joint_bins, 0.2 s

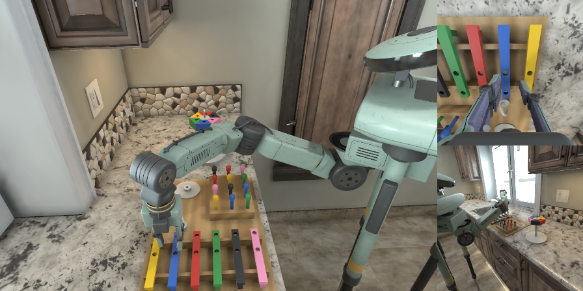R joints -31 113 -90 61 106 -107 -34, 525 524 85, 8 -11 -99, 81 59 0, 36. Torso joints 603. Base. Camera 146 832 654, 49 -70 -52, -82 -57 -2

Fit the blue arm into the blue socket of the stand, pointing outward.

126 127 126 126 129 128 128 77 128 128 128 128
